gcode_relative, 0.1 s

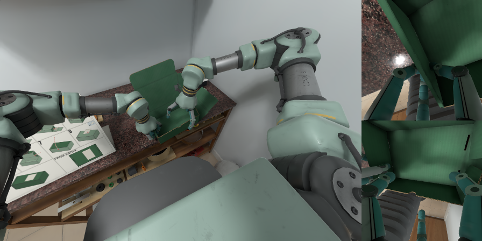R 444 -198 933, 1 19 -98, -37 -91 -18, 122, tips 0 -69 147, 61 35 146, -59 34 146. L 456 -35 856, 3 -10 -99, 21 -97 11, 9, tips 0 25 145, 5 5 141, -4 4 143. Base. Head -24 51. Camera 95 -33 1396, 57 -25 -78, -41 -91 0

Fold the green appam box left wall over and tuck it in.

T1 G91 G1 X-1.8 Y8.1 Z-10.2 A0.5 B-0.6 C3.5 S121.1
T2 G91 G1 X0.0 Y0.0 Z0.0 A0.0 B0.0 C0.0 S28.4
